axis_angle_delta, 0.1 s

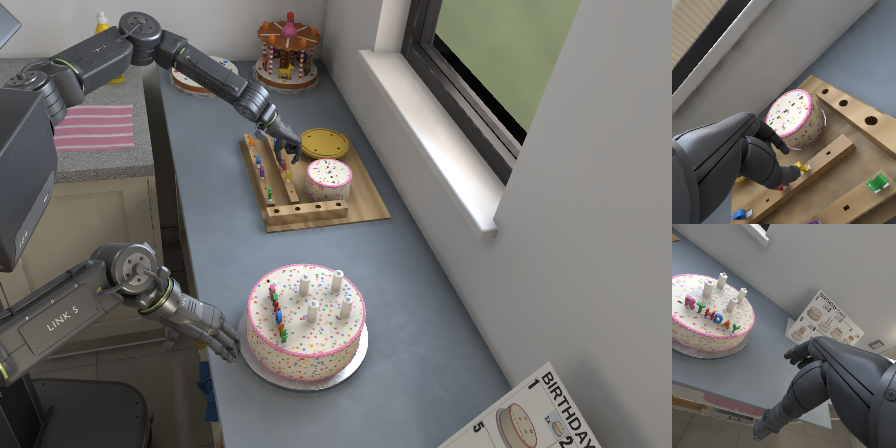R 462 -259 1133, 0 0 -100, 100 0 0, 81, tips 13 -10 103, 18 89 104, 3 90 105, -11 90 102, -24 88 86. L 577 436 987, 0 0 -100, -96 -28 0, 10, tips 13 -23 105, 13 -55 105, 6 -36 62, -9 -34 56, -18 -32 50. Base. Camera 564 -818 1909, 10 74 -67, 99 -2 12

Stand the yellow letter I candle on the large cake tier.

right position: 0.0 0.0 0.0; rotation: 0.38 0.93 0.00 0.1
left position: 0.3 1.4 -1.0; rotation: 0.68 -0.64 0.37 0.4; gripper: 1.0; thumb: 0.0 0.0 0.0; index: 0.0 0.0 0.0; middle: 0.0 0.0 0.0; ring: 0.0 0.0 -0.1; little: 0.0 0.0 0.0
base: 0.0 0.0 0.0
